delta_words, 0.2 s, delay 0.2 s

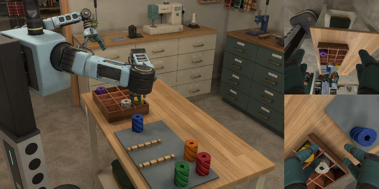R -19 617 1234, 0 100 1, -30 1 -95, 54, tips 19 -35 131, 19 35 131, -19 34 131, -19 -34 131. L -300 498 1676, 24 88 -42, 86 0 50, 112, tips 19 66 131, 19 -66 131, -19 -66 131, -19 66 131. Base. Camera 748, 0 44 90, 100 0 0

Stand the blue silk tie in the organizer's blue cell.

R left 2 down 1 near 47 cw 27 open 1t500499500i500500500m500500500r500500500 L right 0 tipaway 0 B500500500
